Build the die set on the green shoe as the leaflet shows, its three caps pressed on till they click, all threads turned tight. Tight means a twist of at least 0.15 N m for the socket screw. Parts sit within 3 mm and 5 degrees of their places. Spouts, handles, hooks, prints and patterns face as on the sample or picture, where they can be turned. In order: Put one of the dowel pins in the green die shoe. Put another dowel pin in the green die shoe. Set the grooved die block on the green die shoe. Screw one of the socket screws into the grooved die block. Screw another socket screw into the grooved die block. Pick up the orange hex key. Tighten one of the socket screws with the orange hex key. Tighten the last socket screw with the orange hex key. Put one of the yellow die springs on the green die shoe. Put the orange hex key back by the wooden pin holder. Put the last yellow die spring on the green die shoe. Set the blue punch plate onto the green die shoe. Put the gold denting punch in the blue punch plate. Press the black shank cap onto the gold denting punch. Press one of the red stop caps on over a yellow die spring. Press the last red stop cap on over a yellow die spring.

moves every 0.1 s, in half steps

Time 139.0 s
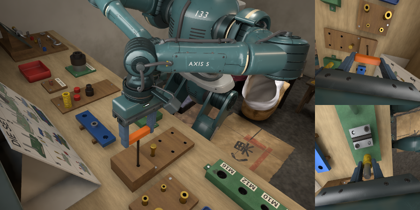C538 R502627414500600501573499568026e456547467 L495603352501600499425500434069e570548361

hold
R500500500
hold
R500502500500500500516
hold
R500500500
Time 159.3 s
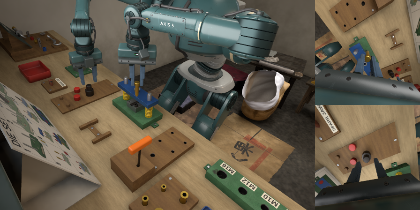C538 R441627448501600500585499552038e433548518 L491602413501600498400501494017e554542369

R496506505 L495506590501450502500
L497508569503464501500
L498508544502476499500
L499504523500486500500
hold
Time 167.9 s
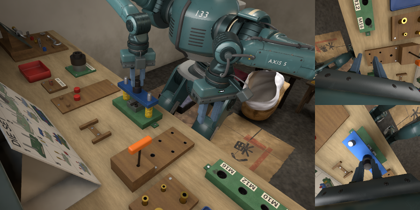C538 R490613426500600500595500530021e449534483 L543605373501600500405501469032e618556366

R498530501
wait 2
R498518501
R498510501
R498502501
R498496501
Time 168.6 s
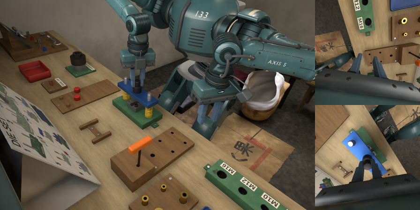C538 R490613426500600500595500530021e449534483 L543605373501600500405501469032e618556366

hold
hold
hold
L500500500
R500496500500500500515
R500498500
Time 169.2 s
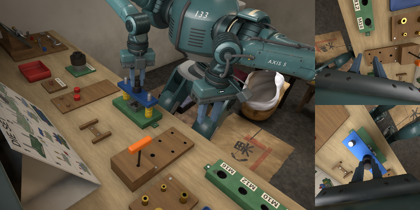C538 R490613426500600500595500530026e448534483 L543605373501600500405501469032e618556366

hold
R500488500
R498472501
R492458502
R481456507500496500504e498478526
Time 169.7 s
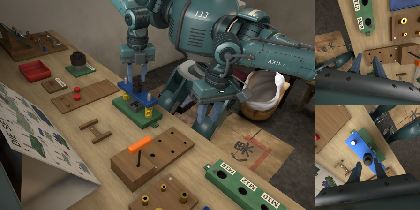C538 R489607426500600500595500530036e448532485 L543605373501600500405501469032e618556366

R453476518500492500500
R425504525500486500500
R404528527500482500500
R396540525500480500500
R396548520501480502500
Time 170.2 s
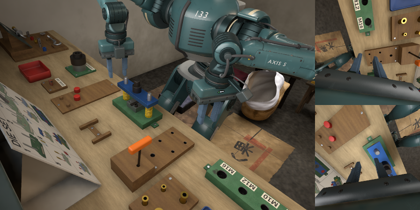C538 R470609432501600500591500542040e440536499 L543605373501600500405501469032e618556366

R397552518501478502500
R397554515500478500500
R398554512500480500500e483536527
R401552513500480500500
R407550512498480501500
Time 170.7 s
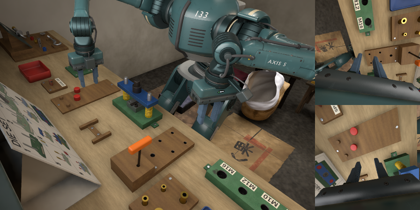C538 R442623436501600500581499559040e434547508 L543605373501600500405501469032e618556366

R426550509498484501500
R447546507501486502500
R472536503501490502500
R491526500500494500500
R500514500
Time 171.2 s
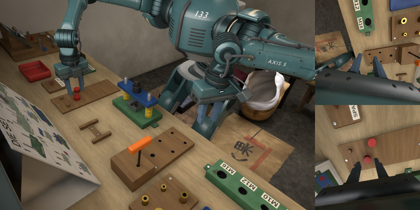C538 R430633438500600500574500568040e432554509 L543605373501600500405501469032e618556366

R500504500
hold
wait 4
R502514499
R501528497499500503500
R500532500
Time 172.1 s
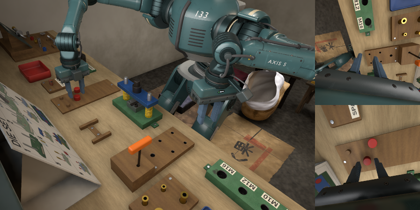C538 R430637438500600500573500568040e432556508 L543605373501600500405501469032e618556366

R500526500500500500460
R500516500
hold
hold
R500500500
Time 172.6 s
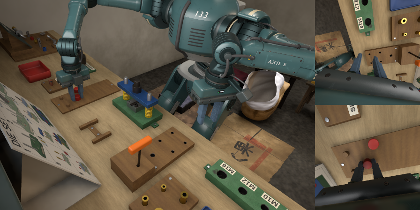C538 R430641438500600500573500568024e432558507 L543605373501600500405501469032e618556366

hold
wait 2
R502484499
R507468496
R524458485
R545456470e509472475
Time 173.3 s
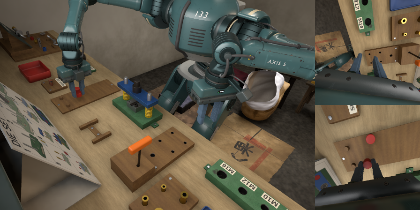C538 R434634436500600500573500568024e433555507 L543605373501600500405501469032e618556366

R569452455e515468456
R587452446e521470444
R598452445e526468441
R600450450
R602448458
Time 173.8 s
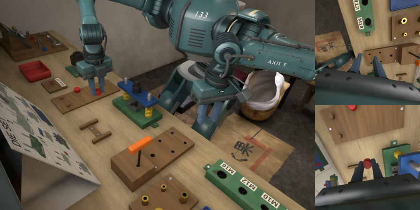C538 R455622423499600500573500568024e438546493 L543605373501600500405501469032e618556366

R603446464
R605446468
R607448472
R610458477
R610472481e548472450
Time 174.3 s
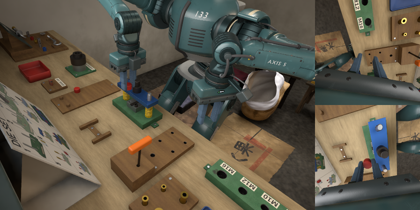C538 R486608414499600500573500568024e449538479 L543605373501600500405501469032e618556366

R596494489
R579512495
R552520500
R530516500
R512510501
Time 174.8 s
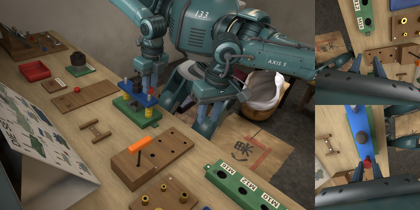C538 R502611413499600500573500568024e457536470 L543605373501600500405501469032e618556366

R503504501
hold
hold
R500500500
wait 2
R500502500
R498506501
R498510501
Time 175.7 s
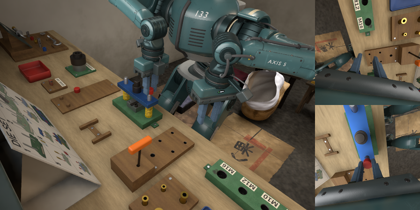C538 R502612413499600500573500568024e457537470 L543605373501600500405501469032e618556366

R500514500
R500516500
R500518500
R500518500
R500520500
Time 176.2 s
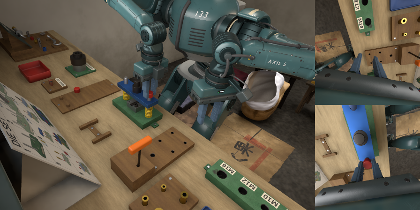C538 R502615414499600500573500568024e457538469 L543605373501600500405501469032e618556366

R500526500
R500532500502500499500
R500532500
hold
hold
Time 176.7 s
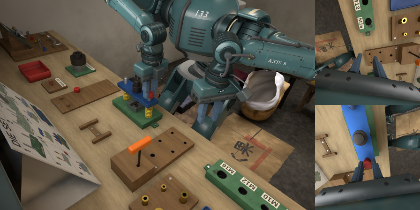C538 R502616414499600500574501568024e457539469 L543605373501600500405501469032e618556366

hold
R500520500
R500510500
R500502500
R500498500
R500496500
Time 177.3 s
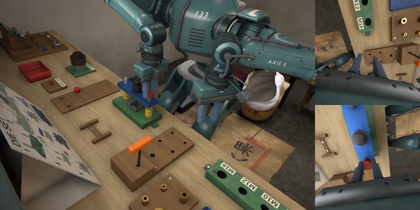C538 R502616414500600500574500568024e457539469 L543605373501600500405501469032e618556366

hold
hold
R500498500502500499514
R500496500
R500484500
R496472500500500500500
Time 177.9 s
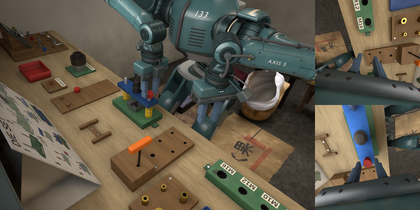C538 R502613413500600501574500568038e457538469 L543605373501600500405501469032e618556366

R481464498
R460466496
R428484499
R402506506
R390520523500500500503e453514556
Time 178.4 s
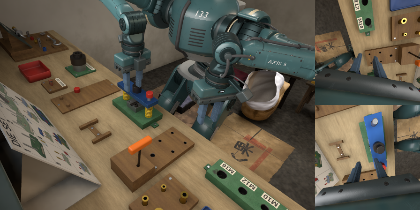C538 R484609414500600500574500568038e451538477 L543605373501600500405501469032e618556366

R391526541e450512569
R394526553e451514575
R397528558e455518578
R398530560e460520579
R398530560e466522578
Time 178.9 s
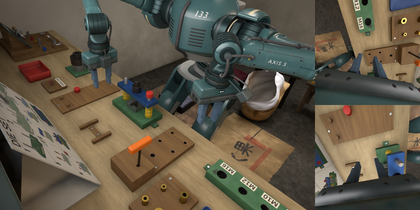C538 R456616429501600500573500568041e438542497 L543605373501600500405501469032e618556366

R401530561e472526573
R401534561e479524572
R408542561
R417550561
R436554554
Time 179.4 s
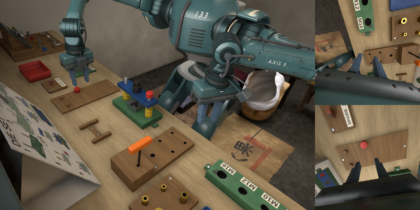C538 R432628446501600500573499568041e433550516 L543605373501600500405501469032e618556366

R453550545
R471536531
R485522519
R495510507
R498504501
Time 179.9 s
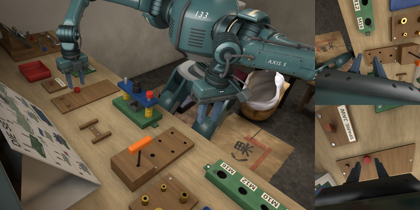C538 R427635452501600500573500568041e432555522 L543605373501600500405501469032e618556366

hold
hold
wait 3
R500512500
R497526499
R497530499
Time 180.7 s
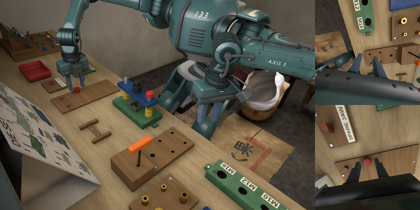C538 R427638451501600500573499568041e431556521 L543605373501600500405501469032e618556366

R500524500498498501460
R500516500
R500506500
hold
hold
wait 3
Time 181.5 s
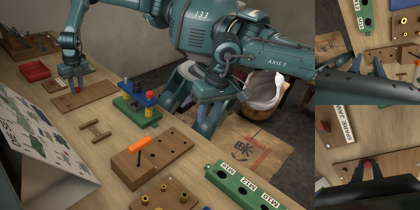C538 R427641451500600499573500569024e431558521 L543605373501600500405501469032e618556366

R502482499e502486499
R510462497
R534440487
R557424479
R571410472
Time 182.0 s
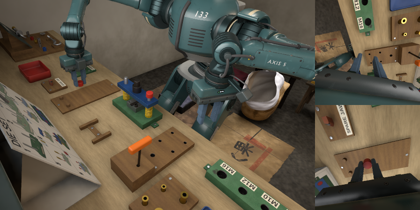C538 R433629449500600499573501569024e432551521 L543605373501600500405501469032e618556366

R577406471
R586412471e516446467
R598426472
R611454476
R619482481
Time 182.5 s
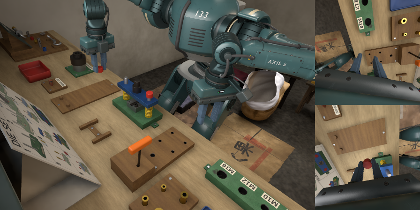C538 R458609441500600500573500568024e436539512 L543605373501600500405501469032e618556366

R608502487
R590512491
R563514495e515490463
R537510497
R517504498
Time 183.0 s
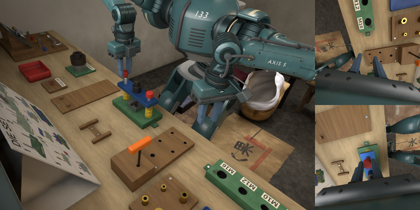C538 R479610439500600500573500568024e440535500 L543605373501600500405501469032e618556366

hold
hold
hold
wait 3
R497504499502500499500
R497508499
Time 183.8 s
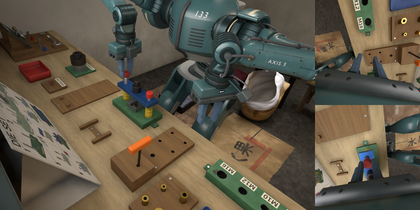C538 R479611439500600500573500568024e440536500 L543605373501600500405501469032e618556366

R499512498
R500514500
R500516500
R500516500
R500518500
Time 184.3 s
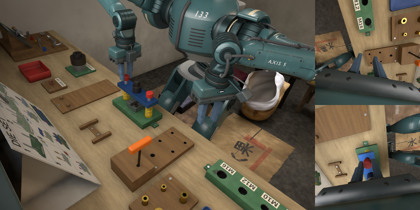C538 R479615439501600501573499568024e440537498 L543605373501600500405501469032e618556366

R500520500
R500524500
R500530500
L499502498500500500500
hold
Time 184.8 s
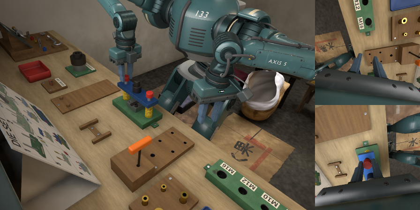C538 R479616439500600500573500568024e440538498 L543605373501600499405501469032e618556366

hold
L496500497
hold
R500518500
R500510500
R500502500
R500498500
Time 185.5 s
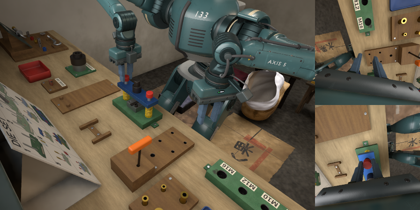C538 R479616439500600500573499568024e440538498 L543605373501600500405501469032e618556366

R500496500
hold
hold
R500498500502500499514
hold
R500486500
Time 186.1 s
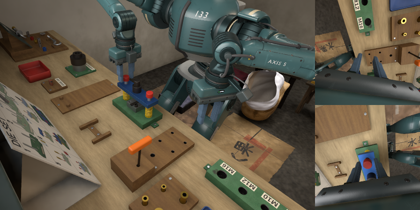C538 R479615439501600501573499568038e440538498 L543605373501600499405501469032e618556366

R502472499
R512452496
R524438490e520462494
R542424485
R556418482501500502500
